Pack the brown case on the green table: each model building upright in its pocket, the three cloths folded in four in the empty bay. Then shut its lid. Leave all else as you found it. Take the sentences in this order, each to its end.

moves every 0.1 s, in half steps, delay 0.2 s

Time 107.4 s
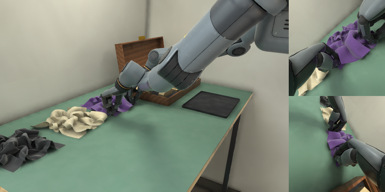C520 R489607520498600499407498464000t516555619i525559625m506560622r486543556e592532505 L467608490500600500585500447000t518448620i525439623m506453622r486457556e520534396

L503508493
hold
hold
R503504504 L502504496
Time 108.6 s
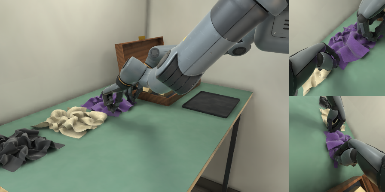C520 R489603520498600500407498464000t516555619i525559625m506560622r486543556e593532506 L468604488500600499585500447000t518447620i525439623m506455622r486457556e519536392

R500498500t501489504m500499502 Lt499505501i500498501m500497502r500499498
R500500500i499493499m500497501 Lt498507502i500497501m500496502r500500501
R500500504m500496500 L502502501r500501503
R500502509m500495500 L504504500t498505501i500499500r500502504
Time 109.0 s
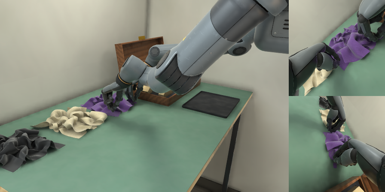C520 R489602520499600499407499464000t516545623i524556625m506560624r487540567e594532506 L468602488500600499585499447000t519450621i525437624m506454622r486457555e519536392

R501502516501500498500m500495500 L504506500r500502504
R502502519m500495501 L504508500502502501500r500501503
R500504518t501504498i500497499m500499499r500500499 L504510502i500501500m500497502r500500502
R501510512m500500499r500500498 L502512501500500500500
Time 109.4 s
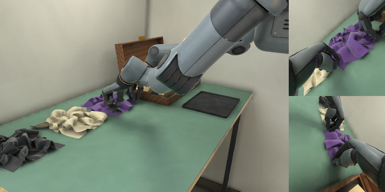C520 R489602523499600500407499464000t516542624i524553625m506555625r487540567e593531506 L469603488500600499585500447000t519451620i525436625m506453622r487459559e519536392

R500514504t501504499r500500497 L502510501t498510503i500500501m500495503r500501504
R501514503t502506499i500496499m500499500r500500497 L501508498t498508502i500504500r500501507
R500510500t503517494i499491497m500494497 Li499505500r500501506
Rt505526488i499486494m500489494r500500497 L500502500t498504501i499507499
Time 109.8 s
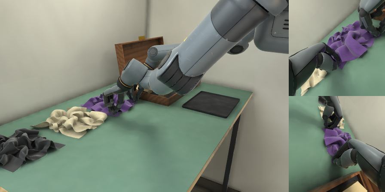C520 R490605525500600500407499464000t516543623i524553625m506554624r487540565e591531506 L469606488500600500585500447000t519454621i525436625m506452624r487459562e520536392

Rt505528486i499484493m500488493r500500497 Li499506500
Rm500489494 Li500505500
Rr500500497 Lt499504501i500505500
Lt500501500i500502499m500502499
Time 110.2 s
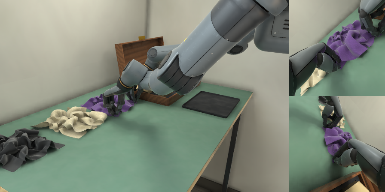C520 R489606525499600500407499464000t515547622i524553625m506553623r487540561e590531506 L469606488500600500585500447000t517459622i524444625m506449625r487460567e520536392

Rr500501497 Lt501489496i499506497m500507496r500500498
Lt503478490i499510495m500512493r500500497
R500502500 L500502500t504475489i499511495m500512493r500500497
R500504500r500501499 L500504500t502485494i499507497m500507496r500500497
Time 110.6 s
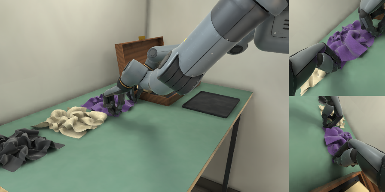C520 R489606525499600500407499464000t515547622i524553625m506553623r487541558e590531506 L469606488500600500585500447000t517458622i524448624m506451624r487460566e520536392

R500506500 L500506500t501494498i500503499m500502499r500500497
Rr500501499 L500506500t500503500i500499500m500498500r500500497
R500504500 L500504500t500503500i500498500m500498500r500500497
Rr500501500 L500504500t500501500i500499500m500502500r500499498
